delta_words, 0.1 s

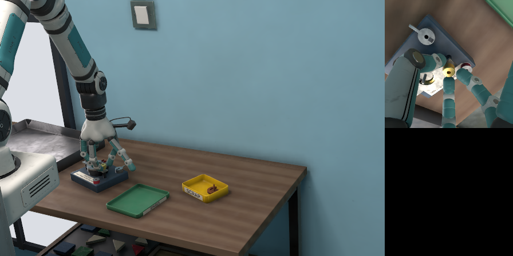R -327 779 1663, 0 100 0, -81 0 -58, 23, tips 0 -20 147, 112 -36 129, 11 15 146, -11 16 146, -112 -36 130. Camera 852, -3 38 92, 100 8 0

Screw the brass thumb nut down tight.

R right 0 ccw 22 close 1t500500500i500500500m499499500r500500500l499500499
